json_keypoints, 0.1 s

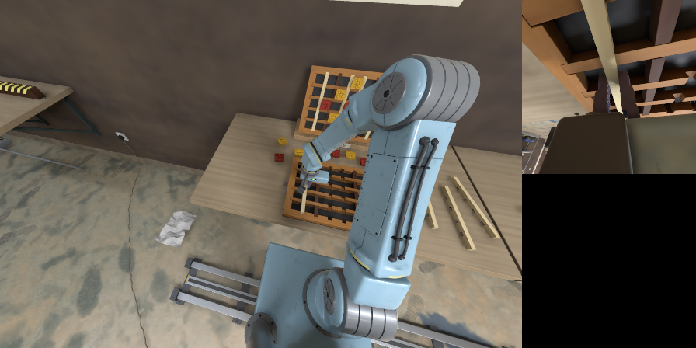R 443 119 33, -2 0 -100, 0 -100 0, 13. Base. Camera 11 202 656, 57 14 -81, 24 -97 0
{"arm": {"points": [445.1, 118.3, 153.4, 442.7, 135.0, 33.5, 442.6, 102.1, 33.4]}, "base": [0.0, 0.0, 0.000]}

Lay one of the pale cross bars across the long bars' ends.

{"arm": {"points": [442.6, 118.9, 142.5, 442.0, 128.6, 22.4, 441.9, 108.6, 22.5]}, "base": [0.0, -0.1, 0.000]}
